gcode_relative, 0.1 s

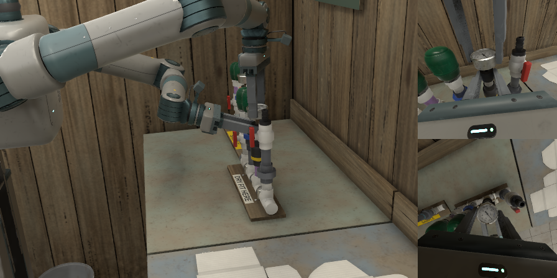R 670 4 276, 1 0 -100, -51 -86 -1, 60. L 674 3 217, 94 -17 -29, -18 -98 1, 34. Base. Camera 375 -1248 682, 11 93 -36, 99 -14 -6

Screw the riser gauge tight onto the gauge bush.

T1 G91 G1 X0.0 Y0.0 Z0.0 A0.1 B-0.2 C-12.8 S49.9
T2 G91 G1 X0.0 Y0.0 Z0.0 A0.0 B0.0 C0.0 S0.2
